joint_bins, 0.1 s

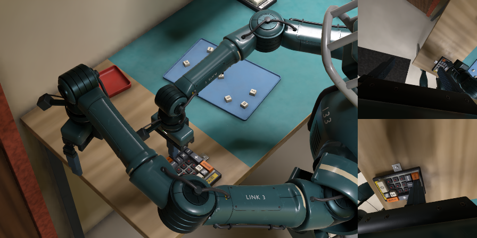R joints 92 -9 -103 61 -82 79 -4, 475 107 53, 0 0 -100, 96 -28 0, 0. L joints 120 43 -103 64 -73 106 -159, 536 339 306, 0 0 -100, 0 -100 0, 110. Torso joints 386. Base. Camera 0 896 1340, 31 -54 -78, -88 -48 -2

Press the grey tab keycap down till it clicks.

127 128 128 128 128 127 128 0 128 128 128 128 128 128 128 255 128 128 128 128
